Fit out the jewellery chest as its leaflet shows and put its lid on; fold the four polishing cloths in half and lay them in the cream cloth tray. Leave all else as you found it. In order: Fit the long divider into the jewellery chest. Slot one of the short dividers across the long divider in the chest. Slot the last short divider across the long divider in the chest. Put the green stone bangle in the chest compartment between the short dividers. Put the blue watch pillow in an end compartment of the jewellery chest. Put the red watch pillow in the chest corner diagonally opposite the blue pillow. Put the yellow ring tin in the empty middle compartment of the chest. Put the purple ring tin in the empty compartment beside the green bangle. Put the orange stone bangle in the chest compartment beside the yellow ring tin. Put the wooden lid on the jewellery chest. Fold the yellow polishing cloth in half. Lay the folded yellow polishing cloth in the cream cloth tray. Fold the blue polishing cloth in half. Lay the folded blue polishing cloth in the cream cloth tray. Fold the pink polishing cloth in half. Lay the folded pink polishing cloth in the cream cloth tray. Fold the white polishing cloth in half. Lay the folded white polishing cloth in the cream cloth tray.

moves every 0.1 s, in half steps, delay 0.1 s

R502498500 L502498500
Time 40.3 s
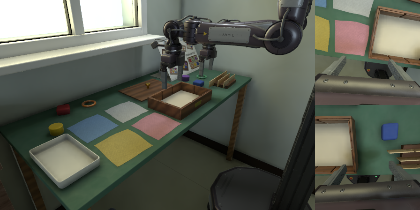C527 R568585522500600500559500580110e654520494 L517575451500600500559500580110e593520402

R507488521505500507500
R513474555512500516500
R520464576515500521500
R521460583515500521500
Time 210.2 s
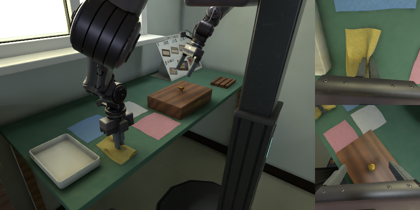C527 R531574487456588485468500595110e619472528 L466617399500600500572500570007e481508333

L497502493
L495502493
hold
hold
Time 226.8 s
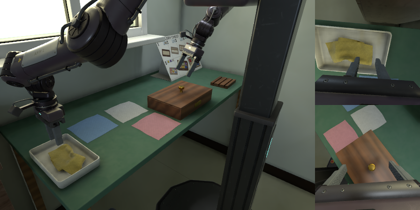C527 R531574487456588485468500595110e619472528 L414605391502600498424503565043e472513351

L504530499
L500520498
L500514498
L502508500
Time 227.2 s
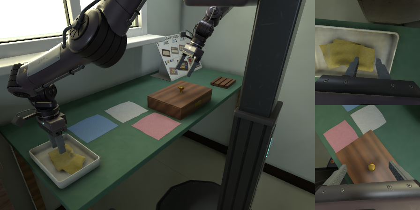C527 R531574487456588485468500595110e619471528 L415612390504600497424505565043e472514354

L502506500
L502504498
L502502498
hold
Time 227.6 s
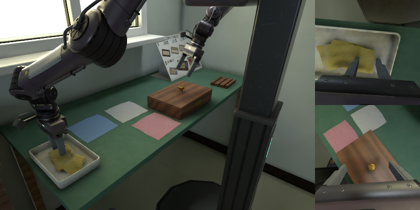C527 R531574487456588485468500595110e619471528 L414615390503600497424504565043e472514355

hold
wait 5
L504502499
hold
hold
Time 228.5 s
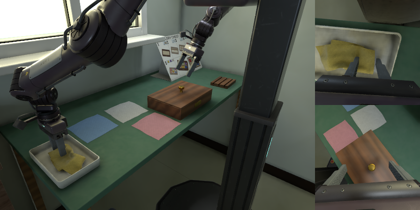C527 R531574487456588485468500595110e619471528 L415615390503600497424504565043e472514355

hold
L502502498
hold
hold
L500500500
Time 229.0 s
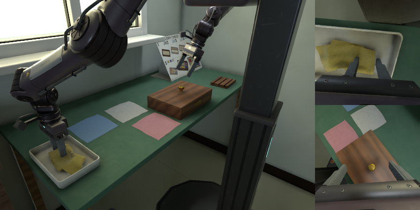C527 R531574487456588485468500595110e619471528 L415616390503600497424504565043e472514355

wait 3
L500502500
hold
hold
L502502498
L502500498500500500495
L505500497
L505500495500500500491
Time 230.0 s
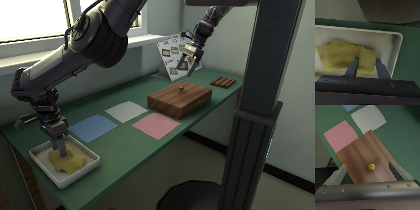C527 R531574487456588485468500595110e619472528 L415616390503600497424504565043e472514355

L507500495
L507500495500500500495
hold
L505500497500500500496
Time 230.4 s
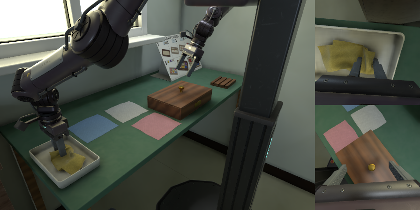C527 R531574487456588485468500595110e619472528 L416616390503600497424504565029e473514354

L505500497
L505500495500500500497
L507500495
L507500495500500500495
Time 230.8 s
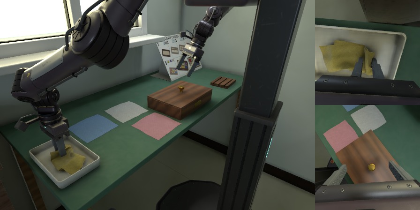C527 R531574487456588485468500595110e619472528 L416616389503600497424504565022e473514353

L505500495
L505500497500500500497
L505500497
L505502497500500500493
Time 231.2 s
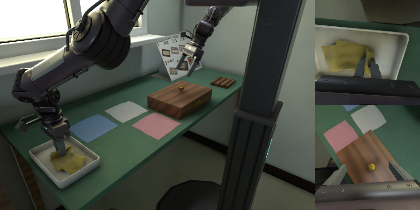C527 R531574487456588485468500595110e619472528 L417616388503600497424505565014e474515352

L505500495500500500493
hold
L503502496
hold
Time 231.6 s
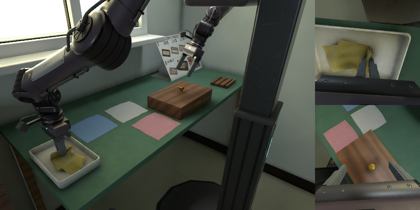C527 R531574487456588485468500595110e619472528 L418616388503600497424505565008e474515352

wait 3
L505496497
L505488495
L508472491502500502500e504492476
L512460488e510488463
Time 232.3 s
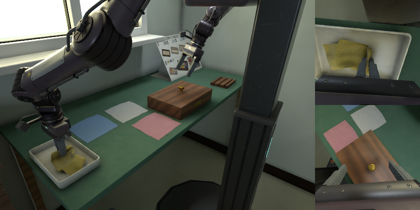C527 R531574487456588485468500595110e619472528 L418614387503600497424504565008e475515351

L518456487502500502500
L518456487504500503500
L516456487504500503500
L517458485502500502500
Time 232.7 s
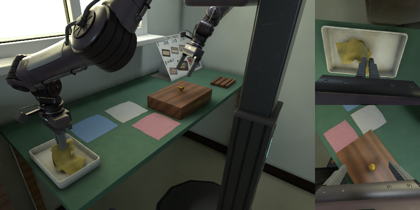C527 R531574487456588485468500595110e619471528 L422605384501600499424501565008e478512342

L519458483
L521460483502500500500
L521460481
L524462480
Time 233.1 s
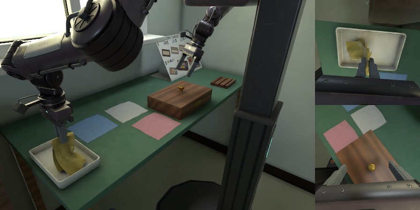C527 R531574487456588485468500595110e619472528 L426596381500600500424500565008e481509335

L522462477
L522462477
L522462477e502468466
L524464480e496460463
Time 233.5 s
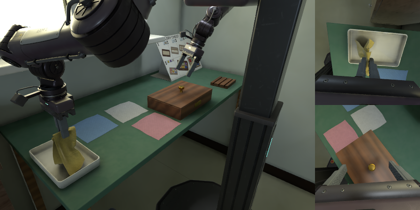C527 R531574487456588485468500595110e619472528 L430587376500600500424500565008e484506328

L526468478e509474471
L529472474e527496482
L531476473e537502484
L533480471e535496482
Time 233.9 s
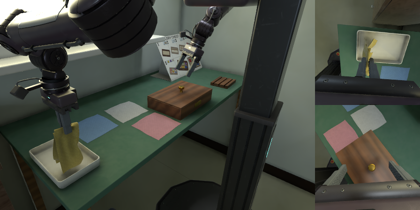C527 R531574487456588485468500595110e619472528 L436581371500600500424500565008e487500321

L535484469
L535486469e529476472
L535488469e524464467
L533488471e521460469
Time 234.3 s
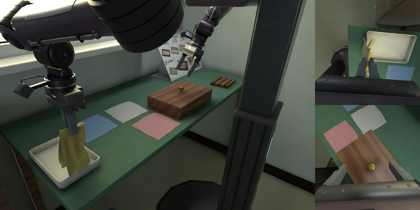C527 R531574487456588485468500595110e619472528 L443577364500600500424500565008e495497316

L521492481e513474482
hold
R502500500 L502500500
hold
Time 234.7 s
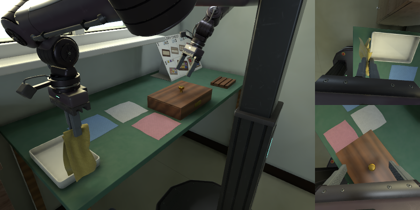C527 R531574487456588485468500595110e619472528 L447576361500600500424500565008e499492312

hold
hold
hold
hold
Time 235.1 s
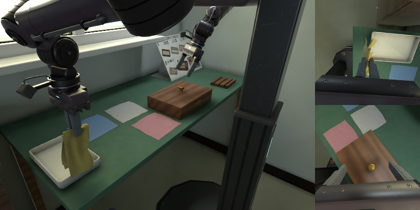C527 R531574487456588485468500595110e619472528 L446576361500600500424500565008e498492312

hold
hold
hold
hold
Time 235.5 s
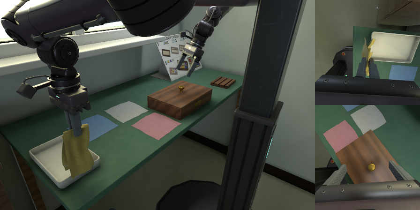C527 R531574487456588485468500595110e619472528 L447576361500600500424500565008e498492312

hold
hold
hold
hold
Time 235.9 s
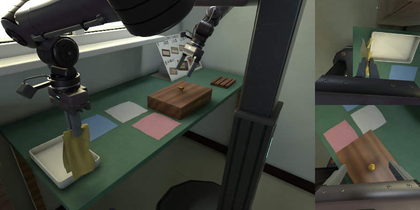C527 R531574487456588485468500595110e619472528 L446576361500600500424500565008e498492312

hold
hold
hold
hold
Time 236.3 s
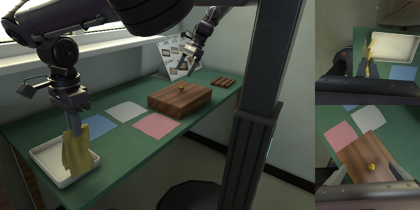C527 R531574487456588485468500595110e619472528 L446576361500600500424500565008e498492312

hold
hold
hold
hold
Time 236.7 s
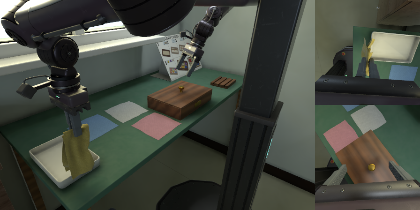C527 R531574487456588485468500595110e619472528 L446576361500600500424500565008e498492312

hold
hold
hold
hold
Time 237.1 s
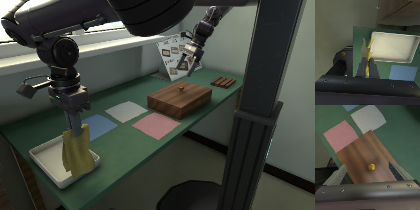C527 R531574487456588485468500595110e619472528 L446576361500600500424500565008e498492312

L507512495e497490495
L511524492e496480489
L510528491e499488494
L505528495
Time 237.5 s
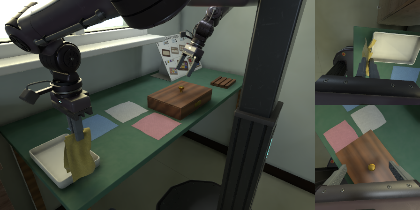C527 R531574487456588485468500595110e619472528 L448580360500600500424500565008e498490311

L497526504
L490524509
L486522512498500500500
L483520515496500497500
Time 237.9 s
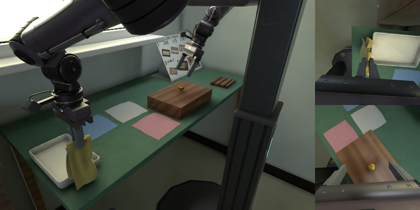C527 R531574487456588485468500595110e619472528 L446586361500600500424500565008e497491312

L481518517497500495500
L481516517497500495500
L483516517496500497500
L483516517496500497500
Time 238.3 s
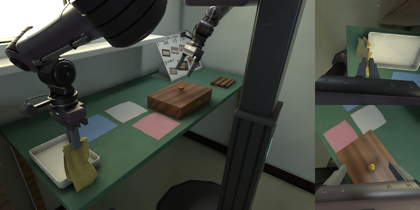C527 R531574487456588485468500595110e619472528 L442590365503600497424505565008e490496317

L483516517497500495500
L481516517497500495500
L481516517497500495500
L481516517497500495500
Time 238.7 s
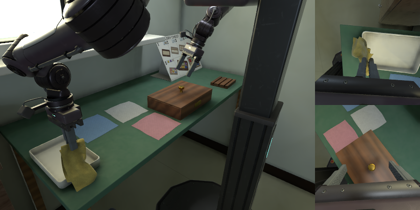C527 R531574487456588485468500595110e619471528 L438594369507600494424509565007e484501324

L483516515497500495500
L483516517497500495500
L481516517495500495500
L481516517494500497500
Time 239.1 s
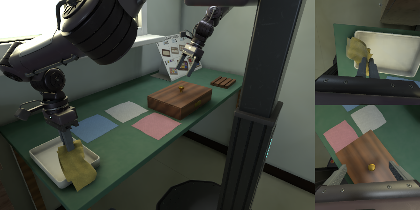C527 R531574487456588485468500595110e619471528 L433598373511599491425514564007e479506331

L481516517496500497500
L481516515497500495500
L481516517497500495500
L483514515495500495500
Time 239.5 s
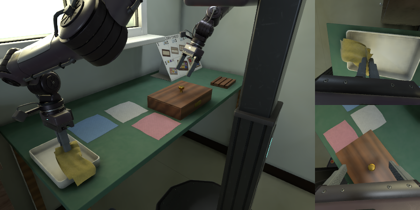C527 R531574487456588485468500595110e619471528 L428602377514598488425519564007e474509340

L490508509
L498500502
hold
hold
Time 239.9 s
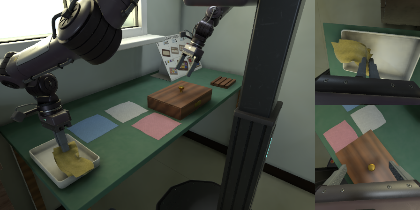C527 R531574487456588485468500595110e619471528 L426604378516598486426521563007e471510346

hold
L495506507
L490514513498500498500
L487516516497500495500
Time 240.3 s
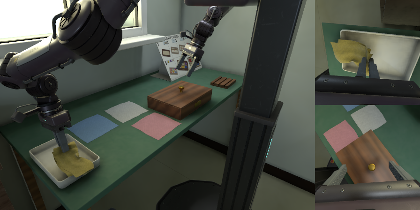C527 R531574487456588485468500595110e619471528 L426605379516598486426521563007e471510347

L485514516
L488514514496500497500
L488514512496500497500
L486512514496500497500
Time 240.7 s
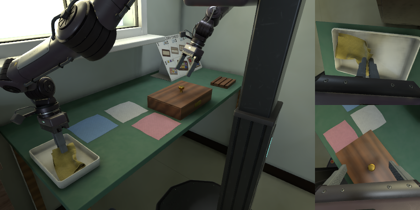C527 R531574487456588485468500595110e619471528 L422608383519597484426525562007e467510355

L485510516497500495500
L485510516497500495500
L485510516496500497500
L483506515498500498500
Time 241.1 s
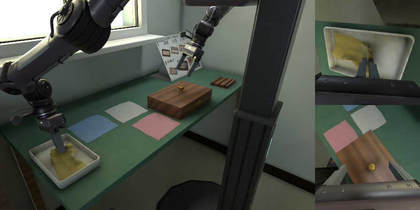C527 R531574487456588485468500595110e619471528 L419611386523596481427530562007e462509365

L483504515
L483504515
L484504513498500502500
L490500509
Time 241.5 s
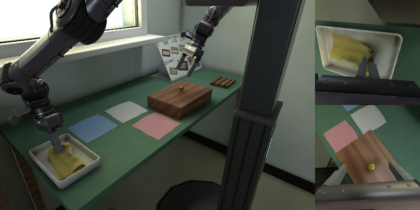C527 R531574487456588485468500595110e619471528 L415613390524595480427531562007e458506375

L499498504500500500500
L502498498
hold
hold
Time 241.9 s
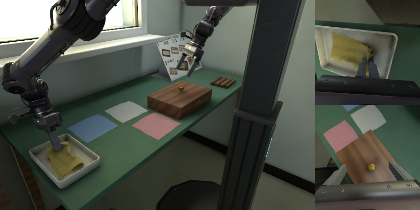C527 R531574487456588485468500595110e619471528 L414613391524595480427531561007e456504379

hold
L507500497502500502515
L511500496
L509498495502500502500
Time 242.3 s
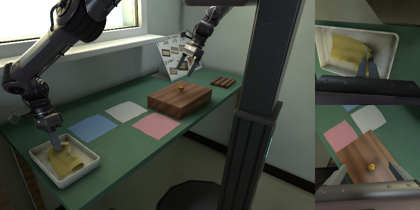C527 R531574487456588485468500595110e619471528 L414613390523595480427530562007e457505377

hold
L502496500502500502500
L500494502504500503500
L495492503503500505500
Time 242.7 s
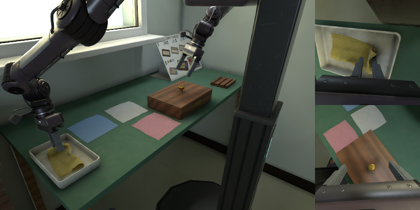C527 R531574487456588485468500595110e619471528 L415613390521596482427528562022e458506374

L490488509505500507500
L490486511509500510500
L488484510509500510500
L488478510509500510500
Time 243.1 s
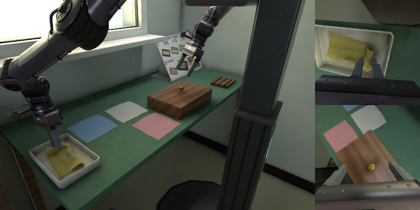C527 R531574487456588485468500595110e619471528 L412611392516598486425521563022e460508369

L490474511511500510503
L495468503510500512500
L502462498512500514508e518500438
L511458498512500514500
